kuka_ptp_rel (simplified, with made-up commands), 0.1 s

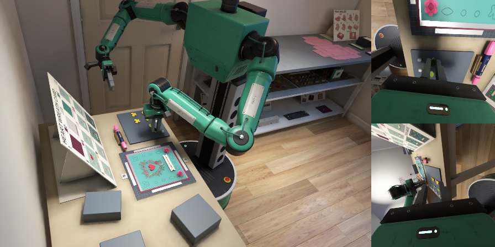R joints 35 79 -63 112 -36 34 1, 487 -282 944, 29 85 -44, -15 -41 -90, 31. L joints 52 25 -69 111 58 -104 140, 475 50 900, 0 -1 -100, 90 -44 0, 13. Torso joints 691. Base. Camera 1092 727 1666, -61 -50 -62, -71 69 14

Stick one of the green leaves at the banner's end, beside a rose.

R: PTP_REL {A1 0.09, A2 0.10, A3 0.03, A4 0.09, A5 0.00, A6 0.05, A7 0.13}
L: PTP_REL {A1 2.38, A2 2.11, A3 -1.75, A4 -0.50, A5 2.26, A6 2.10, A7 -12.21}
L: GRIP(10.0)
SET_torso({t1 -1.3})
